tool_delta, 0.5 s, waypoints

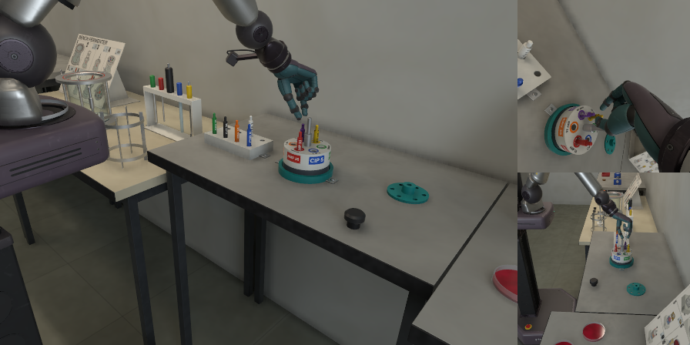R 111 280 920, 32 93 -17, 55 -4 83, 7, tips 15 31 124, 16 61 125, 6 45 66, -10 41 59, -22 40 54. Base. Camera 422, 1 43 90, 100 -2 0

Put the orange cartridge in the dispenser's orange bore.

R568493421500500500503t499498500i499502500m500499507r500499506l500499504 B500501500
